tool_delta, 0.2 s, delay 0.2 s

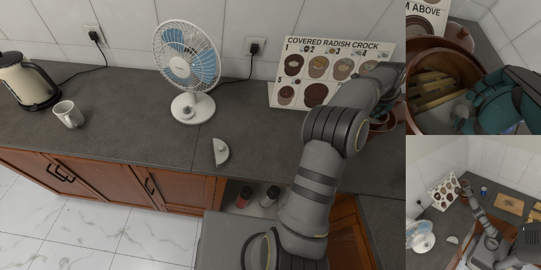R 581 487 448, 1 100 -1, 98 -1 20, 29, tips 13 19 104, 18 60 105, 4 60 105. Base. Camera 643, 0 80 59, 100 0 0

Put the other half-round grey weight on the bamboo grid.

R505448476499494485513t500493500i500507500m500506500 B500500500
